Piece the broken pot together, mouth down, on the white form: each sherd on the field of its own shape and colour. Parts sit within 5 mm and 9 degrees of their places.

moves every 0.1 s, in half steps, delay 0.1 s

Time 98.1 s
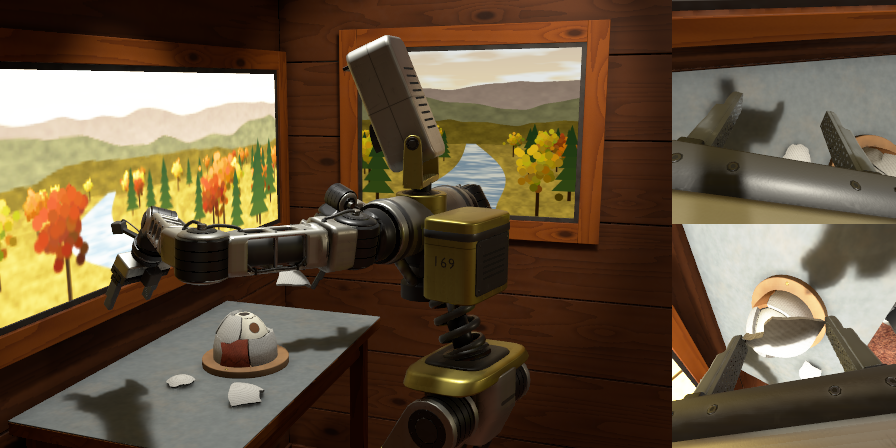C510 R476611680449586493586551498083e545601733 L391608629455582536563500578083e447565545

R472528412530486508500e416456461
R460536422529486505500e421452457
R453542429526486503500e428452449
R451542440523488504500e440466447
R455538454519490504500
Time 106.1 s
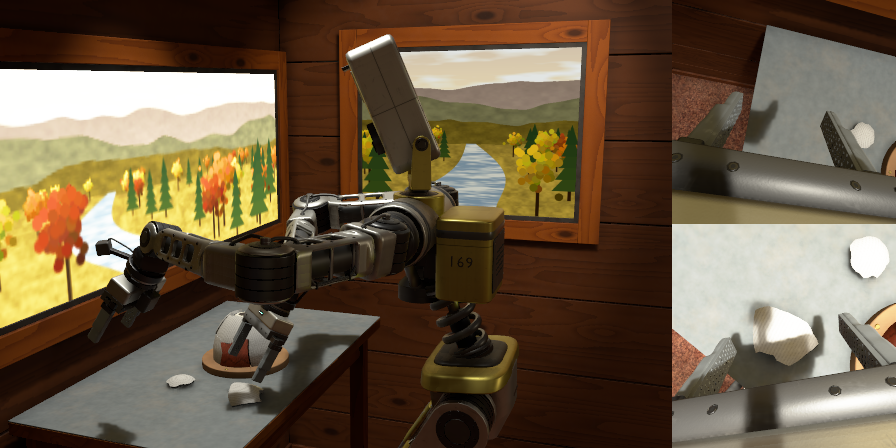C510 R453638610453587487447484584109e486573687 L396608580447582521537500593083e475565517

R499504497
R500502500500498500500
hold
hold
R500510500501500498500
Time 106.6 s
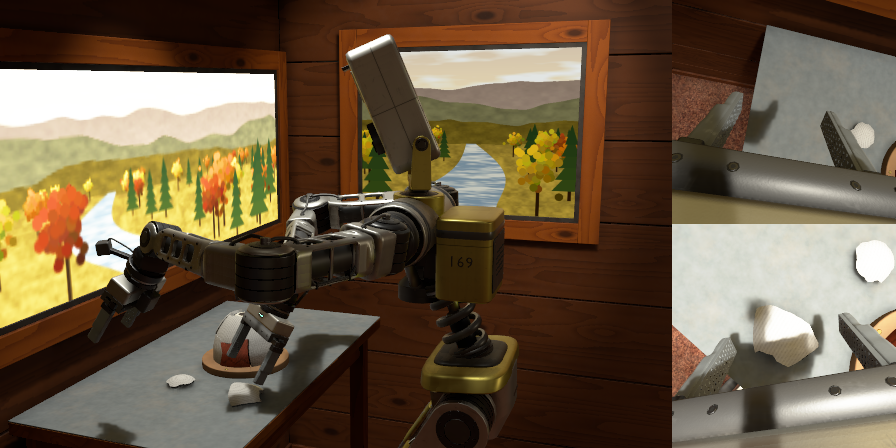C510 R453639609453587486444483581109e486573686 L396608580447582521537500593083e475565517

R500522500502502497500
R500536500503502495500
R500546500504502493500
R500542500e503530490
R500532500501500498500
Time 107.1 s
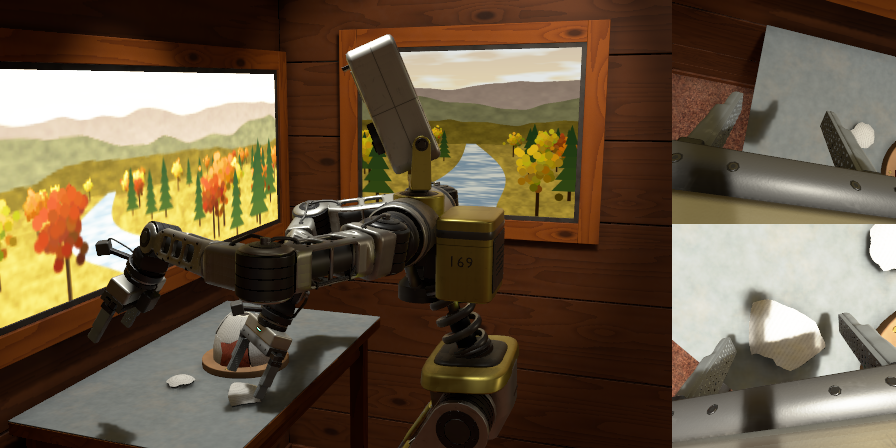C510 R453648609457590489445483582109e487576684 L396608580447582521537500593083e475565517

R499520502
R500510500
hold
R500502500
R500502500501500498460
R500502500501500498460
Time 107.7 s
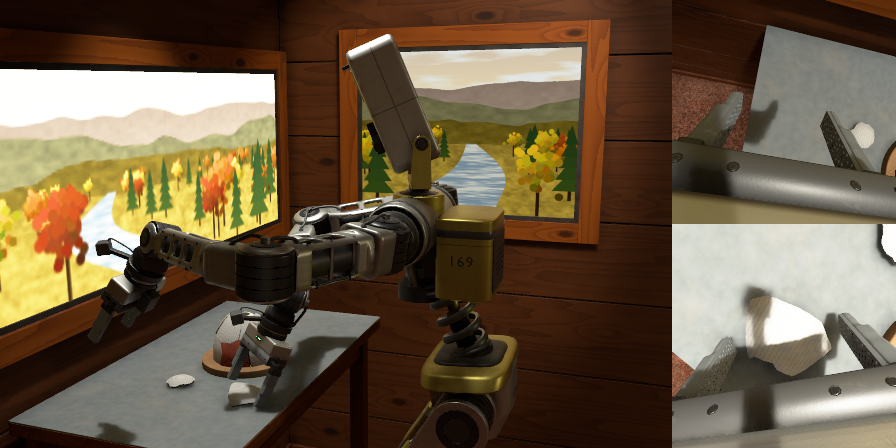C510 R453651609457590489445483582108e487580683 L396608580447582521537500593083e475565517

R500502500500500500460
R500500500499500502490
R500500500500500500490
R500500500500500500490
hold
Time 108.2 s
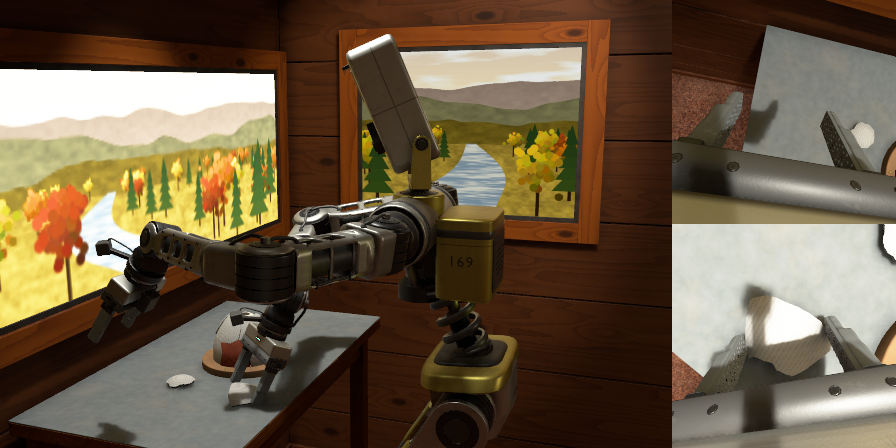C510 R453651609458590489445484582082e487580683 L396608580447582521537500593083e475565517

hold
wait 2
R500492500
R500482500
R501466503498504499500
R501454505497508498500
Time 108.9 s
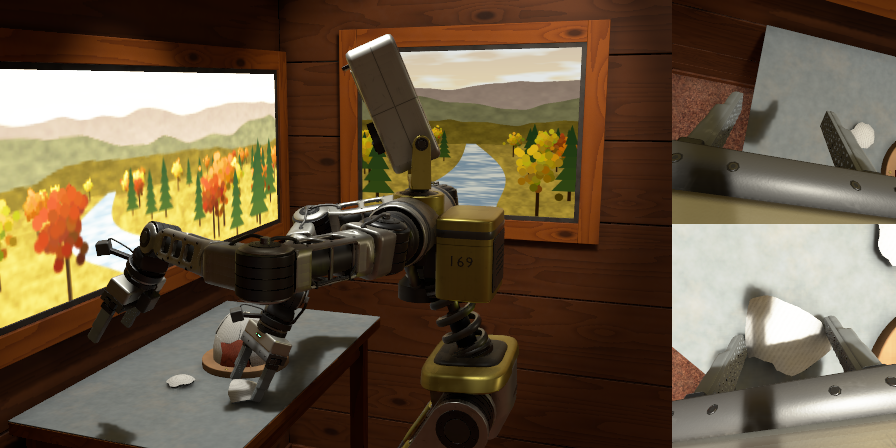C510 R453649609458590489445484582082e487579683 L396608580447582521537500593083e475565517

R506448510493512496500
R508446514490518494500
R509448521485524494500
R511452525483528493500
R512456528482528492500
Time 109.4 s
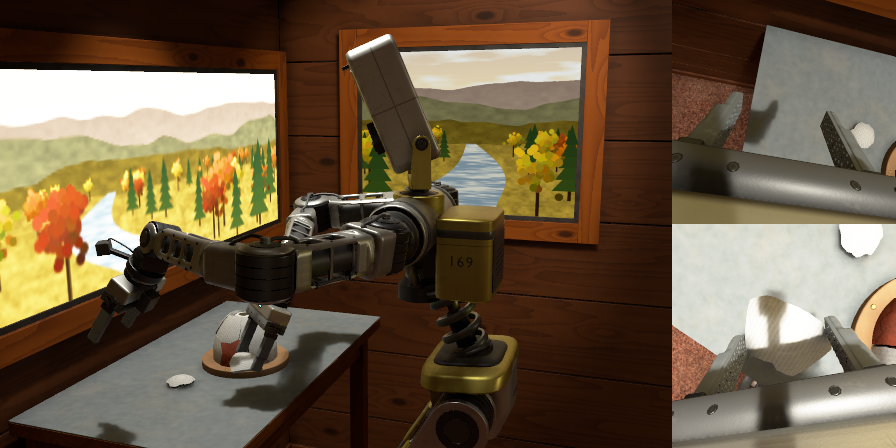C510 R455634613460591487459495591082e487573690 L396608580447582521537500593083e476565517

R514460529482528492500
R513462533482530492500
R515464534482530492500
R516466537483528493500
R515468538483528493500
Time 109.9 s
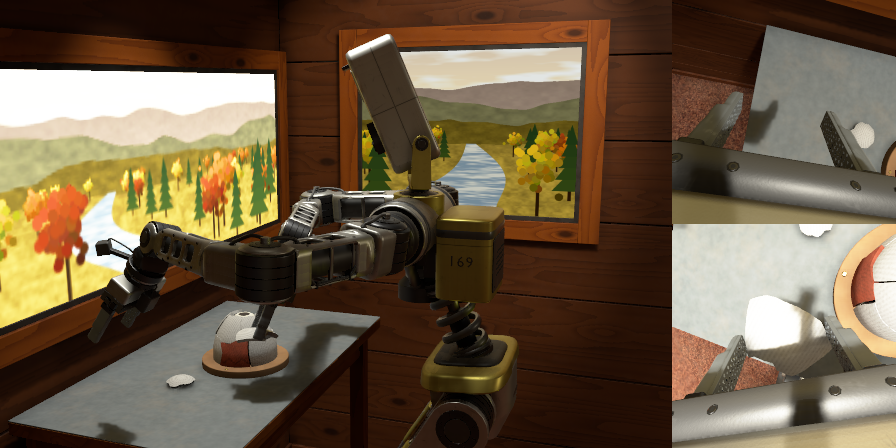C510 R459624622463591482487514598082e490571702 L396608580447582521537500593083e476565517

R514472540483530493500
R516474541483530490500
R516478541482528492500
R515480543483528493500
R515482543483530493500
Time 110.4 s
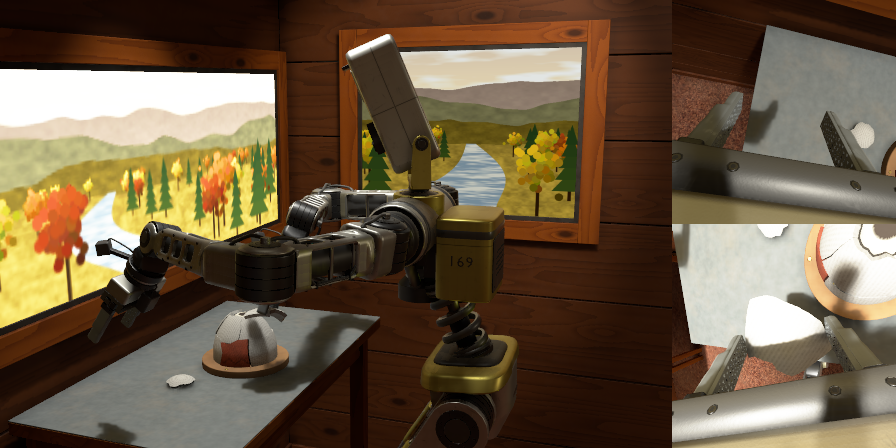C510 R463617633463590477513529595082e496571716 L396608580447582521537500593083e476565517

R513484542482530492500
R512488544482528492500
R509490544483528493500
R509494544483530493500
R507496543482530492500
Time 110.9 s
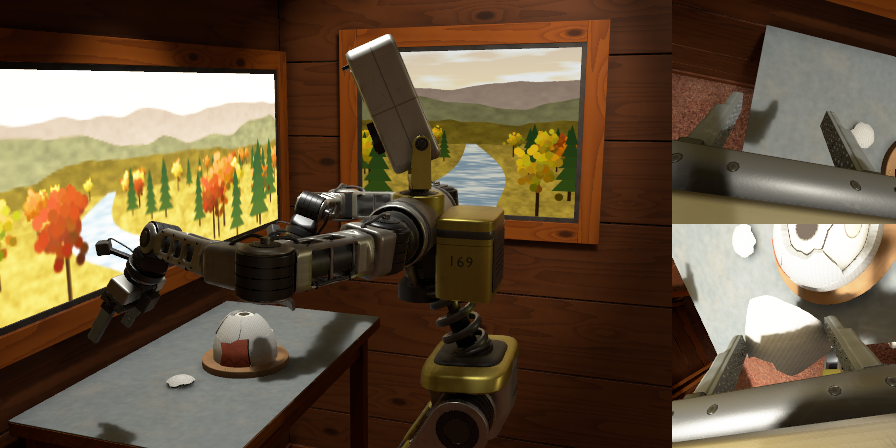C510 R467613646463588472543543579082e505574729 L396608580447582521537500593083e476565517

R506498542481528494500
R504500541482528495500
R502502540482530495500
R499506541483530493500
R496510539482528492500
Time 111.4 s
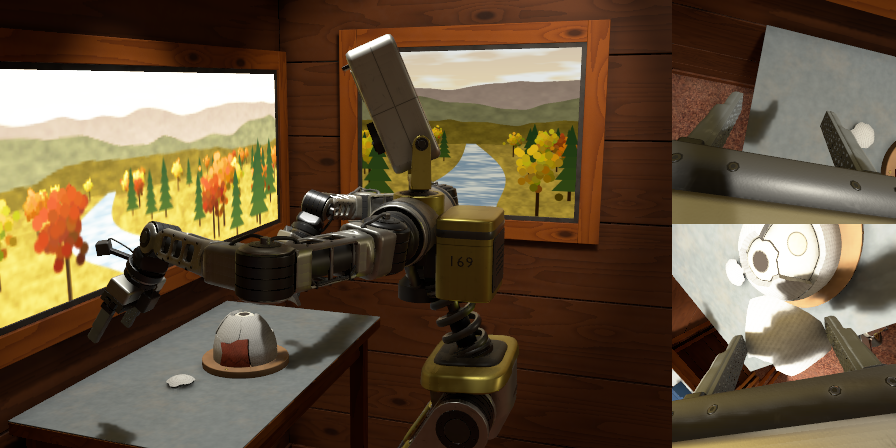C510 R468613658460585467566552555082e518578740 L396608580447582521537500593083e476565517

R493514537481528494500
R492516534481528494500
R488518532482528495500
R483522530482530495500
R481526526481530494500
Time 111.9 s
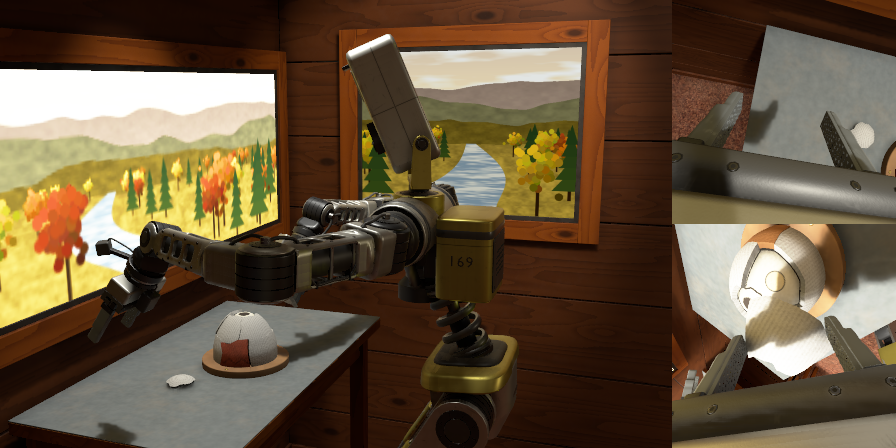C510 R466617668456582464580554525082e530582746 L396608580447582521537500593083e476565517

R477528524481528494500
R474530522480528495500
R475530516481524496500
R477526512486520497500
R482518508490516497500
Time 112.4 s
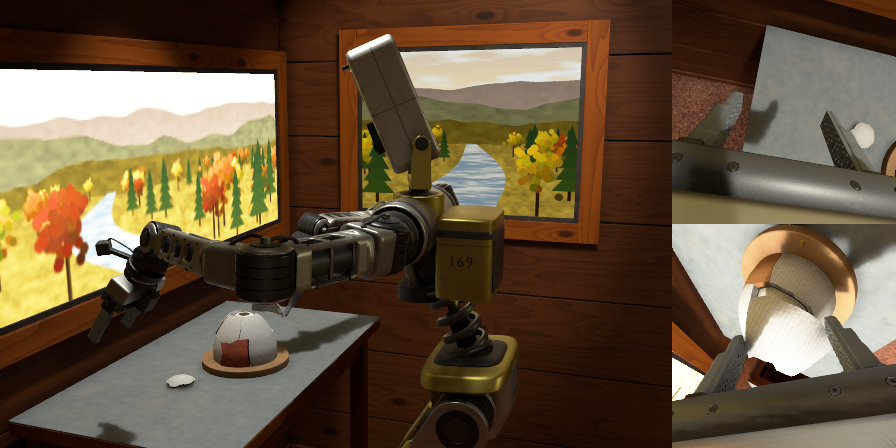C510 R460624673451578461585552496082e536588747 L396608580447582521537500593083e476565517

R488510505494510499500
R495506501
hold
R500500500500500500500
R500498500
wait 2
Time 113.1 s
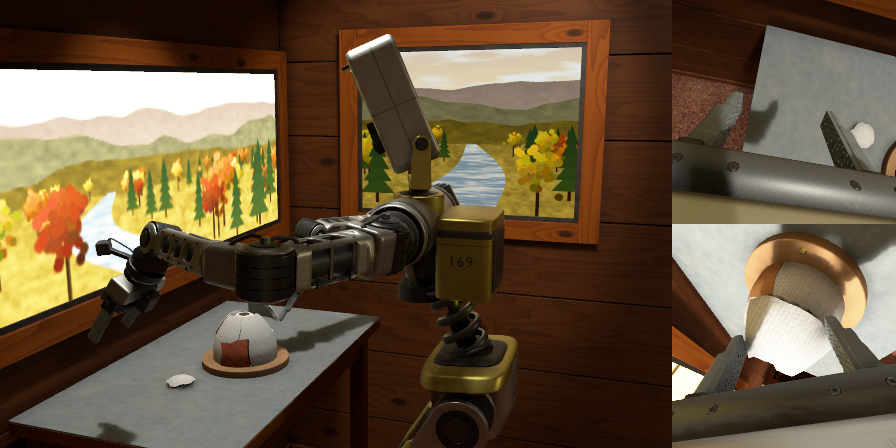C510 R457627674449577462585550486082e536590746 L396608580447582521537500593083e475565517

R498504496
R495508493
R491514488500502500500
R489518487
R491518488
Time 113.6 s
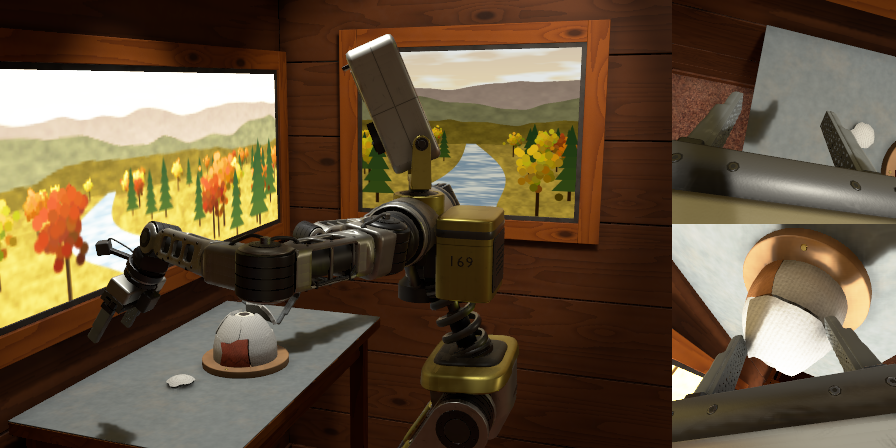C510 R455630672448577462585550486082e534592745 L396608580447582521537500593083e475565517

R493514492499500502500
R495508493
hold
hold
R500502500500502500514
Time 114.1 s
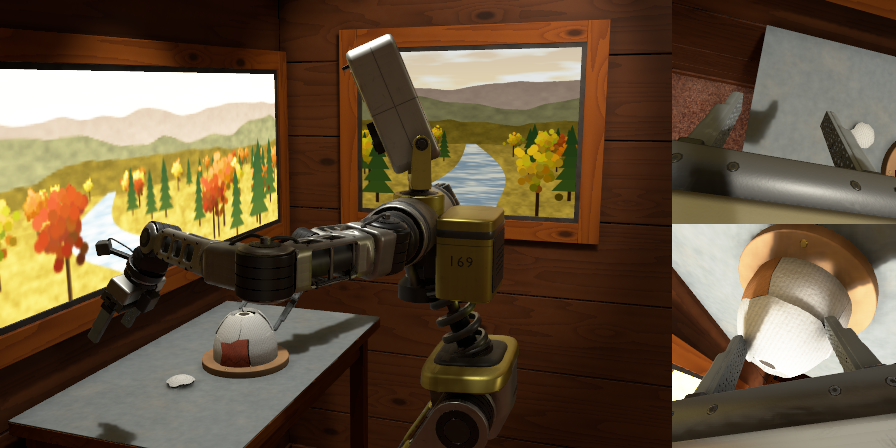C510 R454632670448576462585551485082e532594743 L396608580447582521537500593083e475565517

hold
R500500500
hold
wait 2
R504494505 L504506509500502500504
R508486509 L509512521
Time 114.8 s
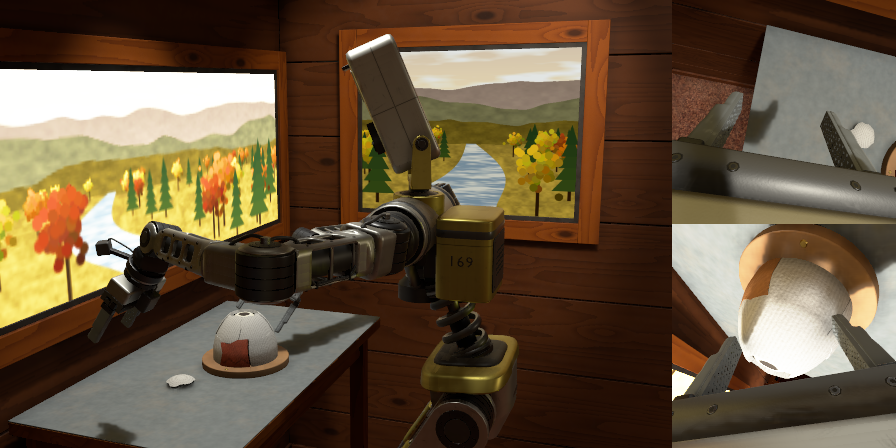C510 R454632670447576462585551485096e532594743 L396608580447582521537500593083e475565517

R514480520503500499500 L514522536500504500500
R521474533504502500500 L520532550500506500500
R523476552509506501500 L524542562502508501500
R525482569516510500500 L528544571502510501500
R524490587521514500500 L531546575500510500500
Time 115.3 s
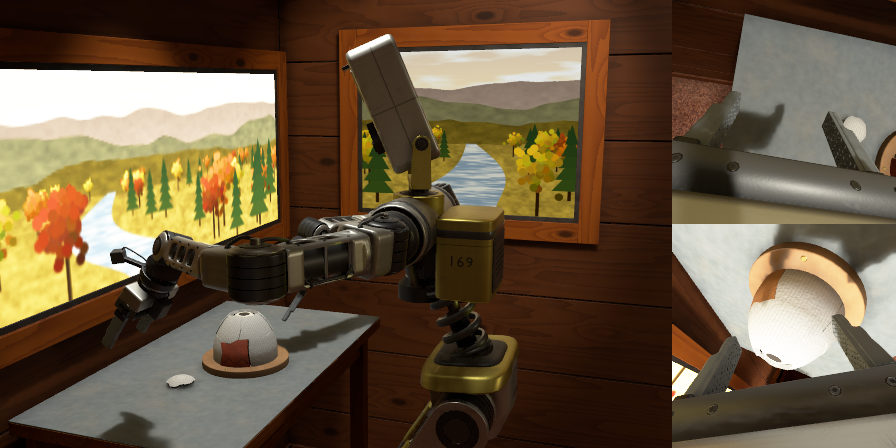C510 R458627678446577466584552485096e539589747 L401616591448582524541500591087e472566520

R522496598525518501500 L531548575500510500500
R521502593525518501500 L531548575502510501500e465508537
R517502579521514500500 L532548573503508499500e466510543
R513502558514510499500 L529546574502508501500
R507500536509508501500 L530548572500510500500
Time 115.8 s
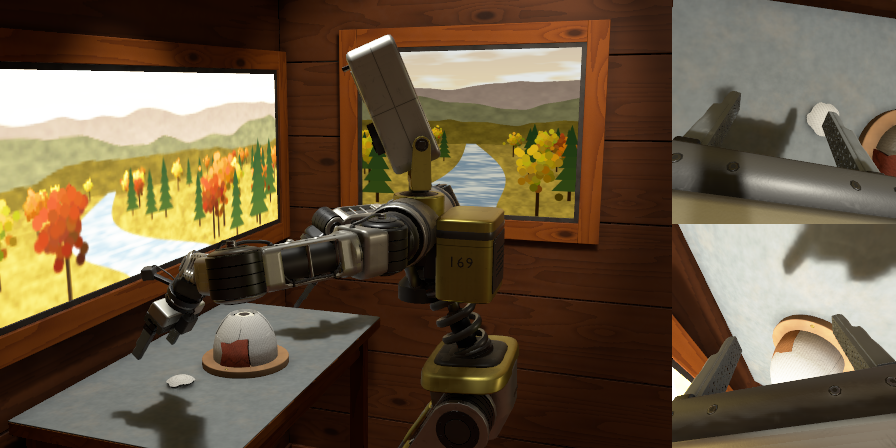C510 R464626702443582491582555484096e552583752 L409629612450582529549499587087e462569530

R504502516504504500500 L525542565500510500500
R501502505 L522534554502508501500
R500500500 L517526539
L511516525500502500500
L505506512500502500500
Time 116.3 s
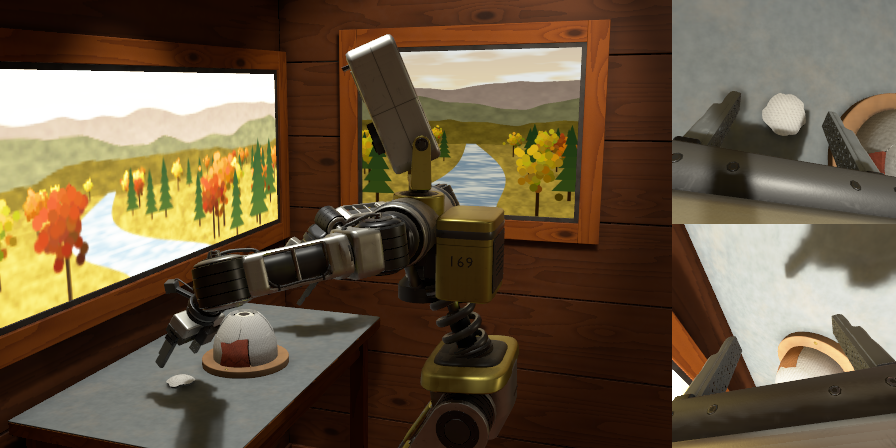C510 R465626707443582497581556483096e555582752 L415639628452581533556499583087e455576542

hold
hold
L498512499
L498524499
L499538502e497510510
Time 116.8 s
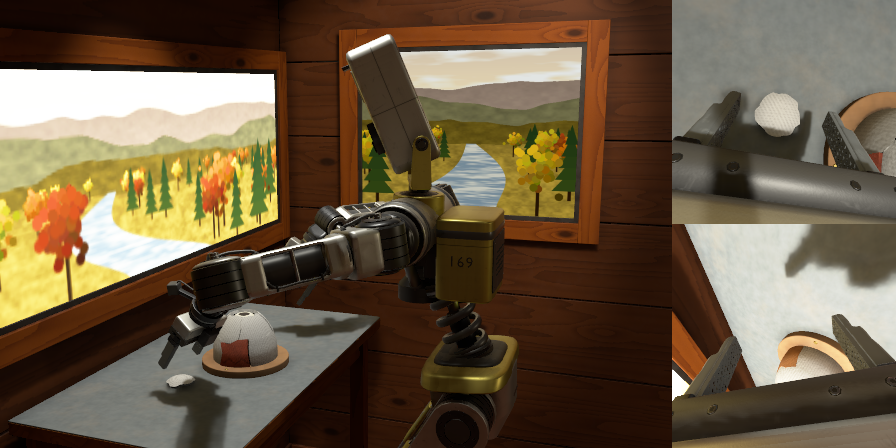C510 R465626707443582497581556483096e554582752 L416641630452581534556499583087e455577543

L499544502499502497500
L499540502
L500532500
L500520500
L500512500
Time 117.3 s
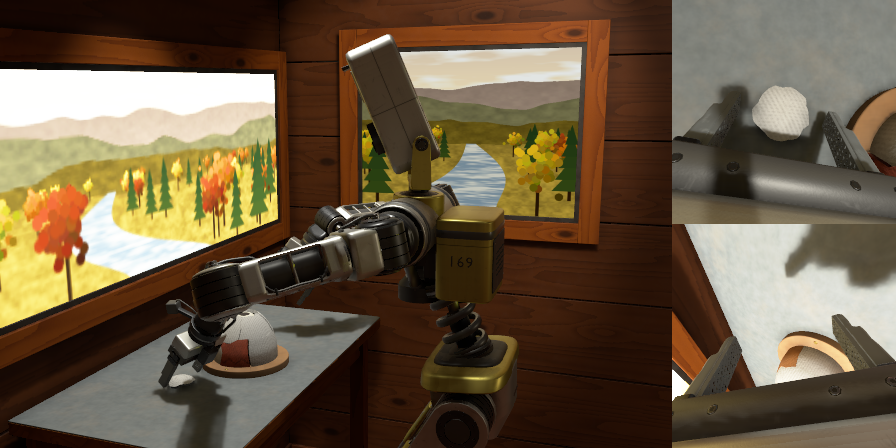C510 R465626707443582497581556483096e554582752 L416651630453582534557499582087e454580546

hold
hold
L500500500500500500460
L500500500500500500460
L500500500500500500460
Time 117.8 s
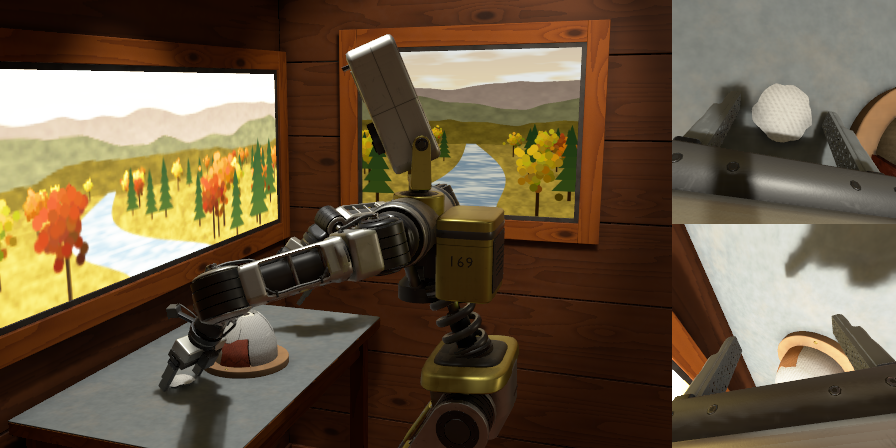C510 R465626707443582497581556483096e554582752 L416653630453582534557499582087e454581546

L500500500500500500490
L500500500500500500490
L500500500500500500490
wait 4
L500490500
L500480500
L502464504500502500500
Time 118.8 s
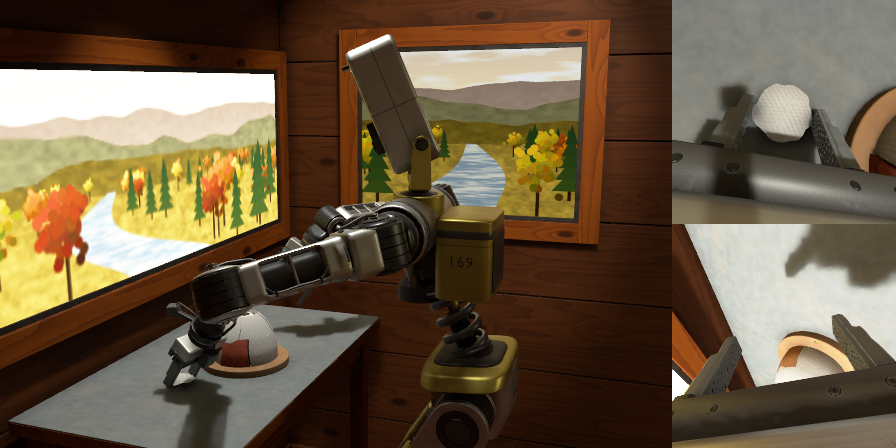C510 R465626707443582497581556483096e554582752 L416652630453582534557498582062e454581546

L506450506500504500500
L512434511498510499500
L519422520498514499500e496456500
L527418529498520499500e494454506
L534418533498524496500e493456508
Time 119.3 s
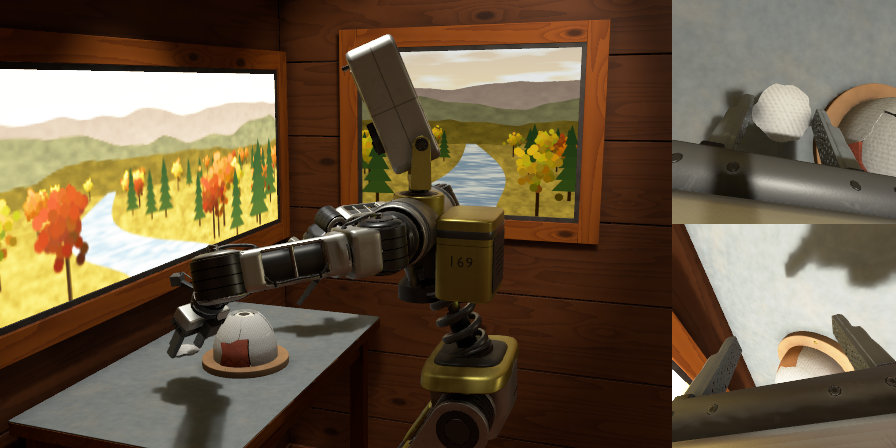C510 R465626707443582497581556483096e554582752 L419635634457582537564499577062e454573544

L538422538498528496500
L541426542498530499500
L542438543500532500500
L543450545501534498500
L543466545501534498500
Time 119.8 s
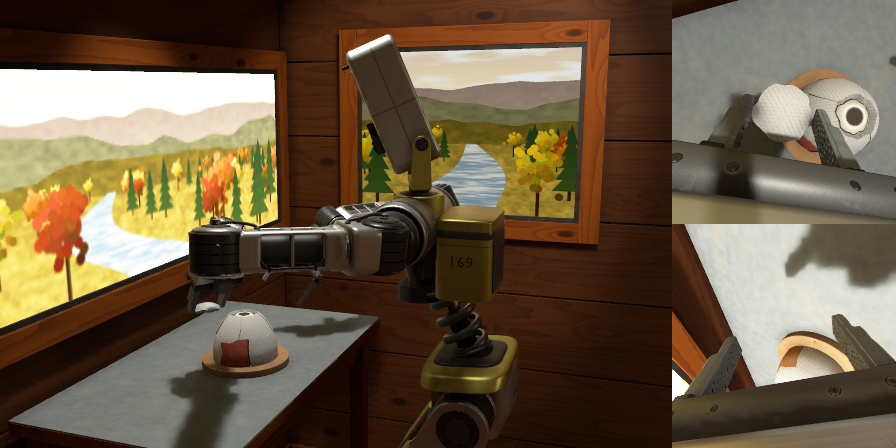C510 R465626707443582497581556483096e554582752 L430615645470584546583499556062e453563547

L543482545502532501500
L543498545503532502500e491498527
L544512544504534500500e491506527
L540522539504530500500e492514526
L534526533504524500500
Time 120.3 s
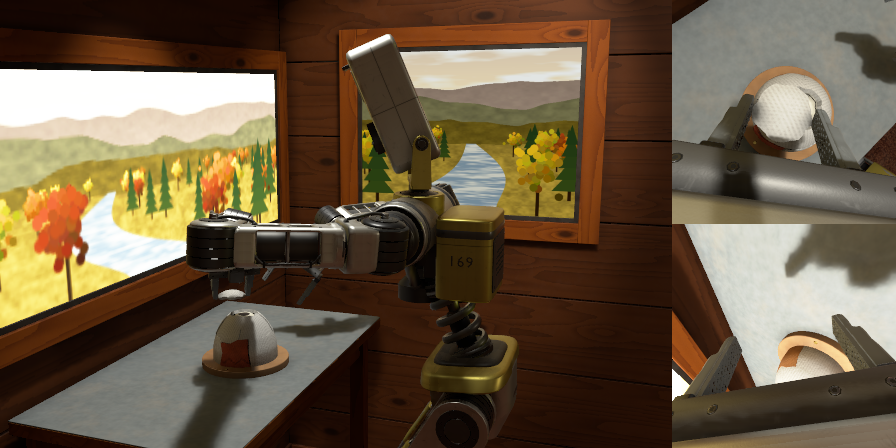C510 R465626707443582497581556483096e554582752 L442613657486582555596498527062e450562554

L526524524502518501500
L515516513502512501500
L508510507
hold
hold
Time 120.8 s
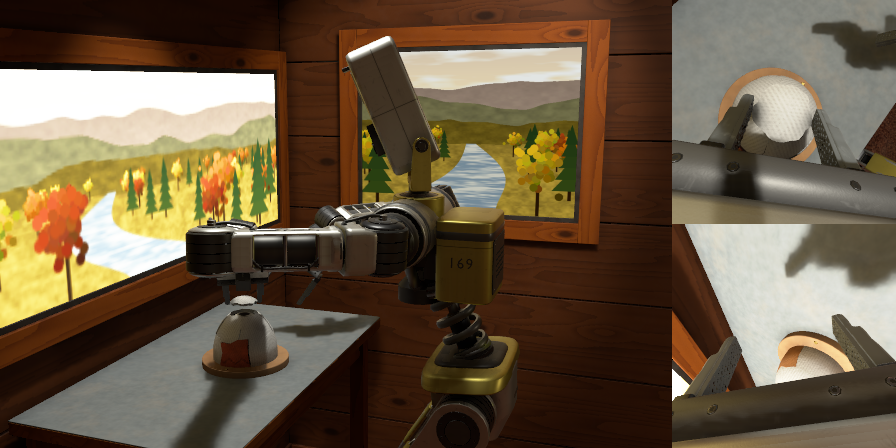C510 R465626707443582497581556483096e554582752 L448618662493581558599499515062e449566558

hold
L498504499
L498510499
L501518498
L501522498
L500520500
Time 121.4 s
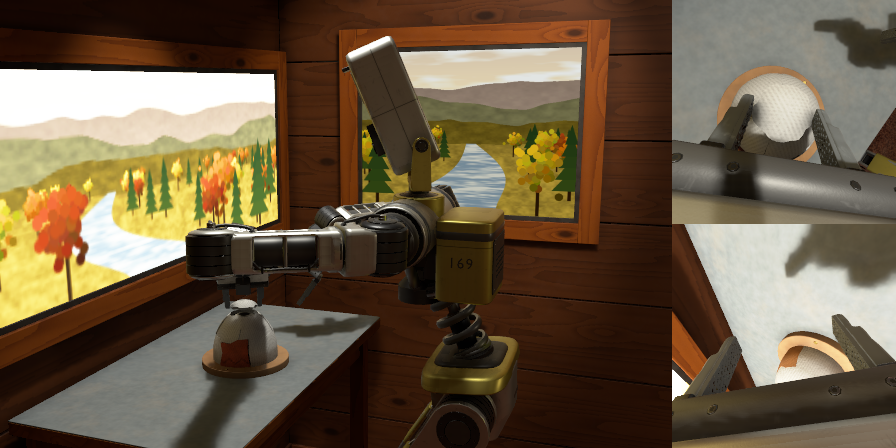C510 R465626707443582497581556483096e554582752 L448621662492581558599499515062e449567558

L500514500
L500510500
L500506500
hold
L500500500500500500514
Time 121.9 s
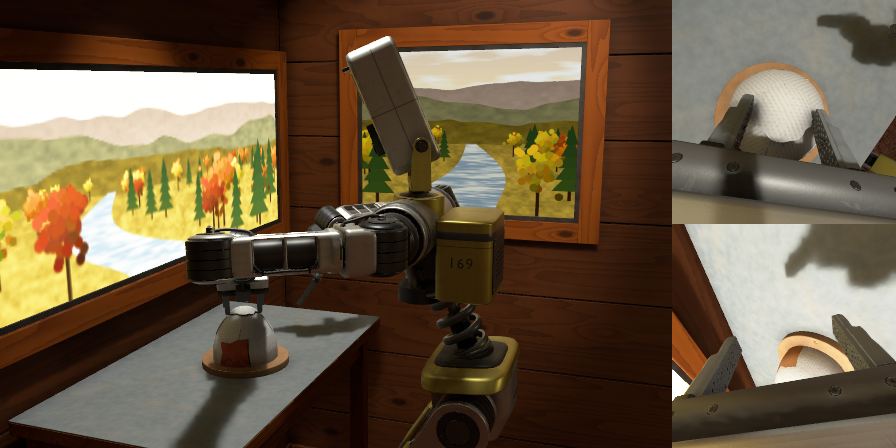C510 R465626707443582497581556483096e554582752 L447624662492581558599499515062e449569559

hold
hold
hold
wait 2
L501490498
L501480494
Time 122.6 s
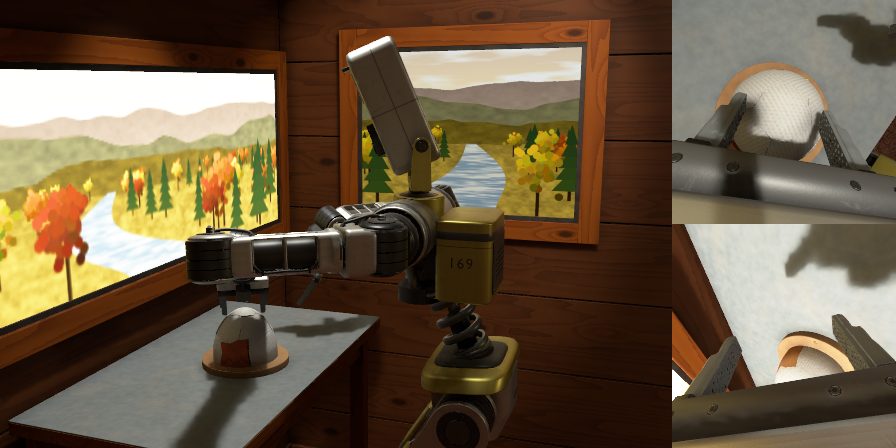C510 R465626707443582497581556483096e554582752 L447624662492581558599499515076e449569559

L502466485500502500500
L501462475500506500460
L500478461497514501460
L499504446497522501469
L498536439497528501500e518514448
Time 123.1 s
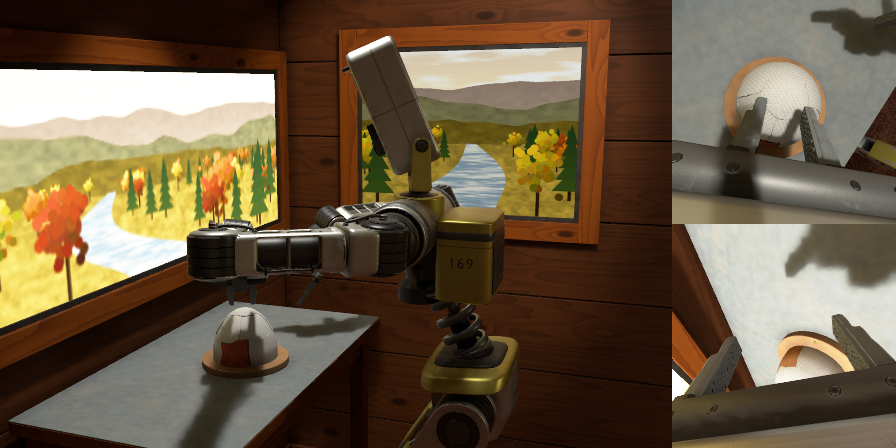C510 R465626707443582497581556483096e554582752 L448617654496582557600499508036e451566552

L498562439497528501500
L499578446497526501500
L499586453497522501500
L498580467499518502500
L500570479499514502500
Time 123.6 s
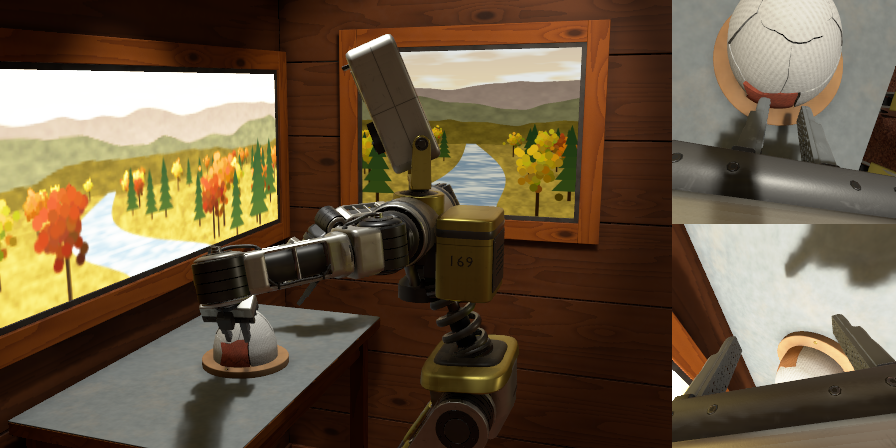C510 R465626707443582497581556483096e554582752 L447636640509583555599500484030e456573541

L503548495500508500500
L503528506500504500500
L502512513
L502504513
L502500508
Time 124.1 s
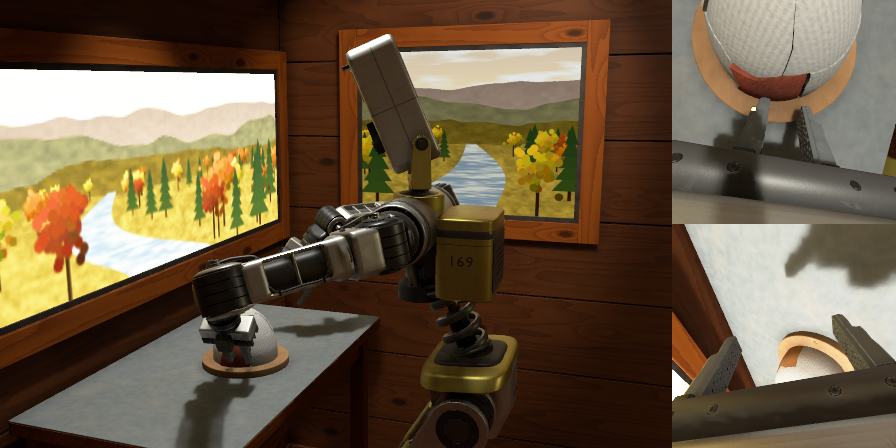C510 R465626707443582497581556483096e554582752 L448645640512583555598500478030e456579542

hold
L501498503
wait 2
L500500500
hold
L499496495
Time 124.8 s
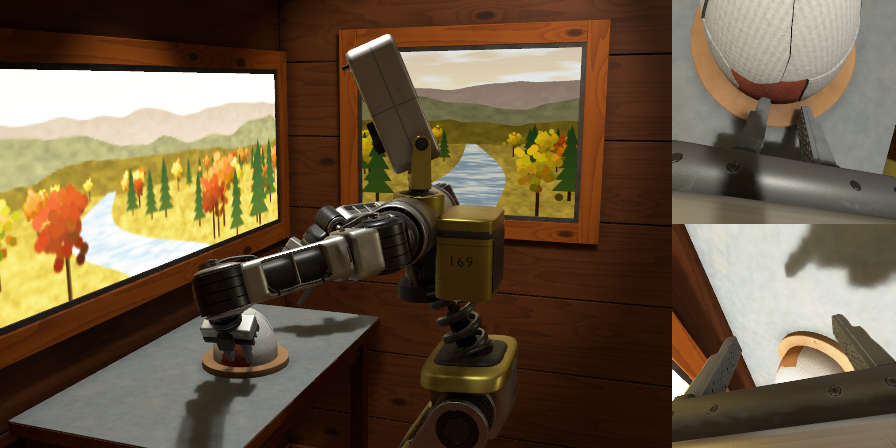C510 R465626707443582497581556483096e554582752 L448645641512583554598500478030e455579543

L496492486
L492486477499500502500
L489480471498498503540e510480474
L486474464498494508540
L482472462497492514540
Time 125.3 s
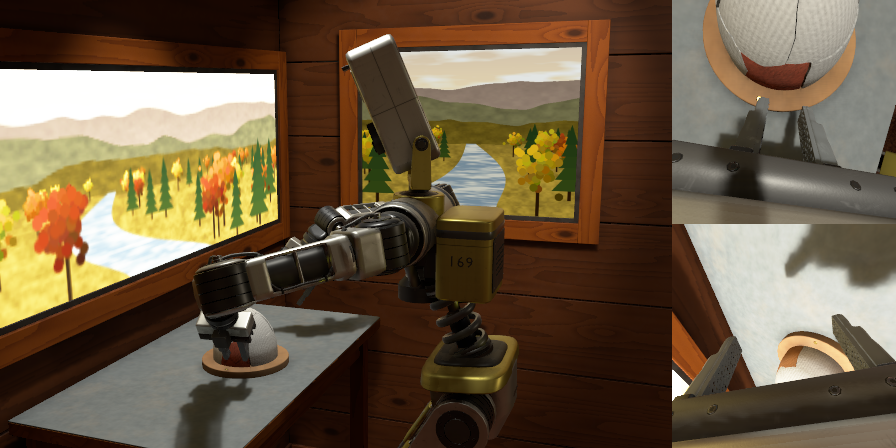C510 R465626707443582497581556483096e554582752 L446641635509584554598502480048e457576539

L477472464495488520540
L473474466494486522538
L471474467493486524500
L471474467492484526500
L472472468492484526500
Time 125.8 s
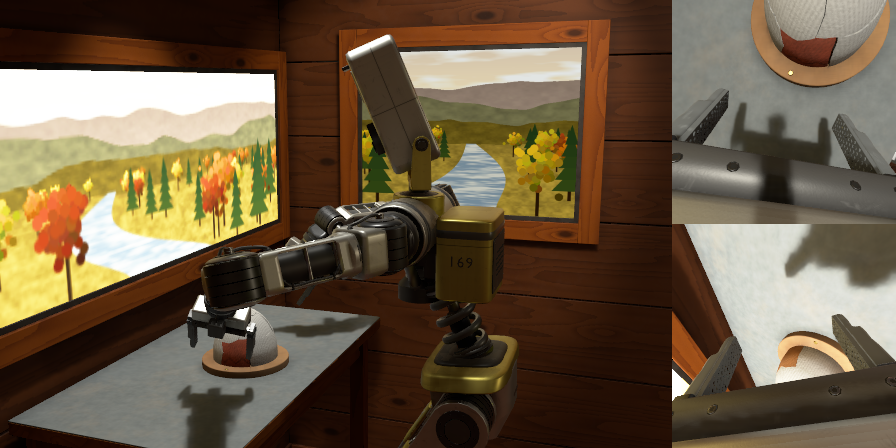C510 R465626707443582497581556483096e554582752 L439634625486586549597521491110e462571530

L471472470493484524500
L474474473494486522500
L479478476495488520500
L485484482497492514500
L491490488498494508500
